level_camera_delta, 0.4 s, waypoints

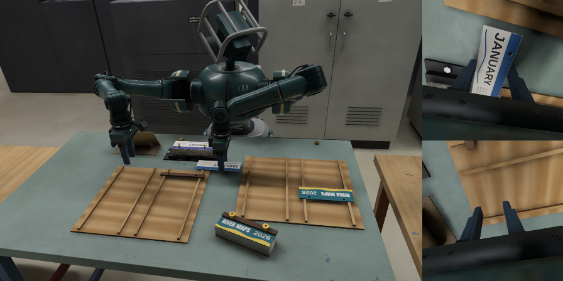R -326 601 933, -1 100 -2, -16 -2 -99, 36. L -6 674 967, -1 100 0, -19 0 -98, 55. Base. Camera 696, -4 51 86, 100 7 0

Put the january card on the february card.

R500500500 L459427532500500500494
